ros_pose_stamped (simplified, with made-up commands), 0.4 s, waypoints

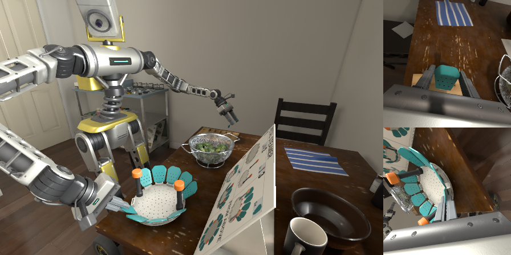R 424 -320 70, 20 61 -77, -26 -72 -64, 1. L 520 450 122, 69 -8 -72, -10 -99 1, 57. Base. Camera 796 -573 484, -46 81 -37, 87 49 1
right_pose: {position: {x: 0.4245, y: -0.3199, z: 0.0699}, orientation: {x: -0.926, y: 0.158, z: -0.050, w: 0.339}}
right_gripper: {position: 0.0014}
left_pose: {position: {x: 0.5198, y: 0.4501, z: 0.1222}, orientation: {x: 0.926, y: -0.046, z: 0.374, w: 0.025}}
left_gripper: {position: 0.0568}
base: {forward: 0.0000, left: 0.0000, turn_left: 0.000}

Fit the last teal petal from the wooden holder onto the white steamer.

right_pose: {position: {x: 0.4542, y: -0.3276, z: 0.0693}, orientation: {x: -0.938, y: 0.030, z: -0.005, w: 0.345}}
right_gripper: {position: 0.0004}
left_pose: {position: {x: 0.5090, y: 0.3660, z: 0.1520}, orientation: {x: 0.906, y: -0.177, z: 0.375, w: 0.084}}
left_gripper: {position: 0.0518}
base: {forward: -0.0001, left: 0.0000, turn_left: -0.001}
